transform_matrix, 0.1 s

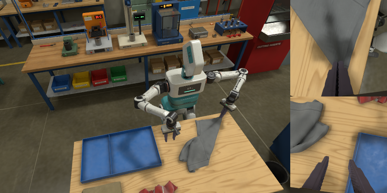R 500 -300 222, 0 0 -100, 0 -100 0, 50. L 308 283 63, 6 -20 -98, -94 -34 1, 2. Base. Camera 1160 -601 1386, -70 14 -70, 24 97 -4
right matrix: 1.000 0.004 0.002 0.500 0.004 -1.000 0.002 -0.300 0.002 -0.002 -1.000 0.222; gripper: 0.050
left matrix: 0.337 -0.939 0.064 0.308 -0.918 -0.343 -0.198 0.283 0.208 0.008 -0.978 0.063; gripper: 0.002
base: 0.000 0.000 0.000

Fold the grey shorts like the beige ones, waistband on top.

right matrix: 1.000 0.004 0.002 0.500 0.004 -1.000 0.002 -0.299 0.002 -0.002 -1.000 0.222
left matrix: 0.338 -0.939 0.063 0.308 -0.919 -0.344 -0.195 0.283 0.205 0.008 -0.979 0.062; gripper: 0.008
